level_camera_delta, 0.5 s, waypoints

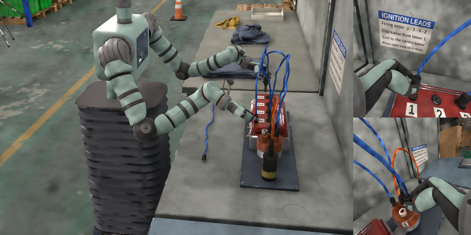R 272 729 1437, 83 53 15, 18 0 -98, 4, tips 13 28 104, 13 51 105, 6 38 53. L 382 722 1800, 21 57 -80, -97 0 -25, 4, tips 13 -27 104, 13 -52 105, 5 -37 53. Base. Camera 1729, -2 45 89, 100 4 0

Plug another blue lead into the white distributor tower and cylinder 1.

R537513508500500500496t501513496i502487495m500500500 L516507493500500500496t501488496i502511496m500500500 B500501500
